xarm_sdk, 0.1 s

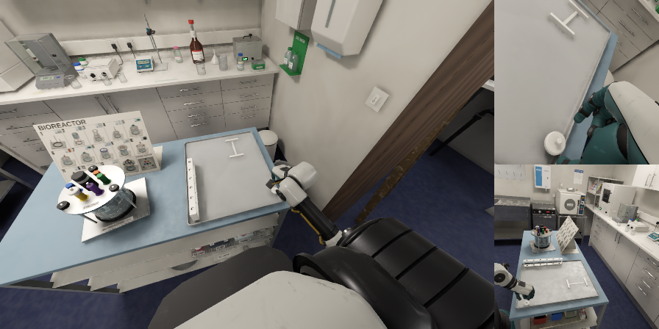R 367 -323 73, 0 0 -100, 99 -13 0, 30, tips 15 16 124, 15 77 125, 7 44 74, -10 40 66, -21 39 59. Base. Head -25 50. Camera 60 -37 688, 58 -27 -77, -42 -91 0
arm.set_servo_cartesian([367.0, -322.9, 73.2, -179.9, 0.0, 82.8])
arm.set_gripper_position(264)
arm.move_thumb(15.1, 15.7, 124.1)
arm.move_index(14.9, 77.5, 125.5)
arm.move_middle(6.5, 43.6, 74.1)
arm.move_ring(-9.7, 40.5, 65.8)
arm.move_little(-21.0, 39.3, 59.5)
base.move(0.0, 0.0, 0.0)
head.move(-25.0, 49.9)

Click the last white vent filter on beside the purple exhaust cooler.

arm.set_servo_cartesian([366.9, -323.3, 66.1, -179.9, 0.0, 82.8])
arm.set_gripper_position(268)
arm.move_thumb(15.2, 15.4, 124.1)
arm.move_index(15.6, 78.1, 125.5)
arm.move_middle(6.5, 43.6, 74.2)
arm.move_ring(-9.8, 40.3, 65.5)
arm.move_little(-21.6, 39.3, 59.6)
head.move(-24.9, 49.9)
